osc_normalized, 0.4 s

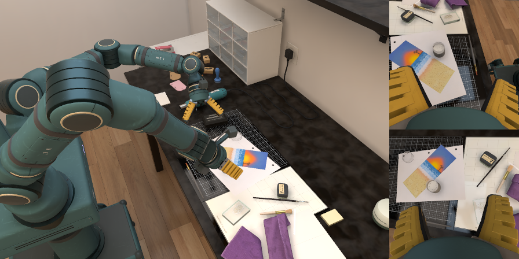R 569 -226 931, 53 20 -82, 26 -96 -6, 76. L 604 6 913, -17 -74 -65, -97 23 0, 85. Camera 296 -802 1631, 24 71 -66, 92 -39 -9

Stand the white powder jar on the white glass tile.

[0.106, 0.353, -0.331, -0.007, -0.273, -0.117, -0.65, -0.001, 0.006, 0.003, 0.000, 0.000, 0.000, -0.95]
